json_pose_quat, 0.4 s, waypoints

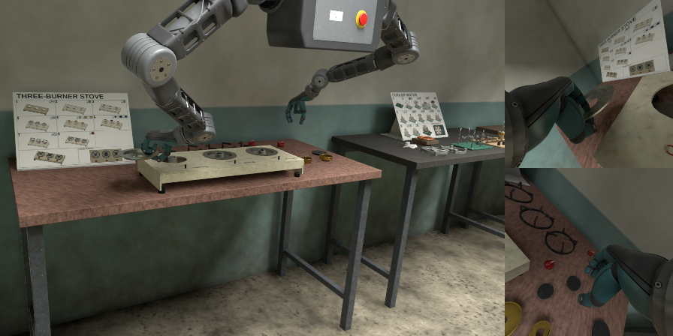R 480 -402 175, 0 0 -100, 99 17 0, 45, tips 15 17 124, 24 76 126, 6 77 126, -10 40 66. L 360 368 114, 37 29 -88, -63 -63 -47, 0, tips 18 -34 106, 20 -47 106, 7 -45 63, -10 -43 56. Base. Camera -907 965 490, 74 -61 -27, -62 -78 6
{"right": {"position": [0.480, -0.402, 0.175], "rotation": [0.001, -0.644, -0.765, 0.001], "gripper": 0.045, "thumb": [0.015, 0.017, 0.124], "index": [0.024, 0.076, 0.126], "middle": [0.006, 0.077, 0.126], "ring": [-0.010, 0.040, 0.066]}, "left": {"position": [0.360, 0.368, 0.114], "rotation": [0.211, -0.894, 0.378, -0.119], "gripper": 0.000, "thumb": [0.018, -0.034, 0.106], "index": [0.020, -0.047, 0.106], "middle": [0.007, -0.045, 0.063], "ring": [-0.010, -0.043, 0.056]}, "base": [0.000, 0.000, 0.000]}

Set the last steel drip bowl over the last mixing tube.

{"right": {"index": [0.024, 0.077, 0.125], "ring": [-0.010, 0.041, 0.065]}, "left": {"position": [0.396, 0.266, 0.115], "rotation": [0.194, -0.842, 0.482, -0.147], "thumb": [0.020, -0.050, 0.096], "index": [0.024, -0.031, 0.093]}}
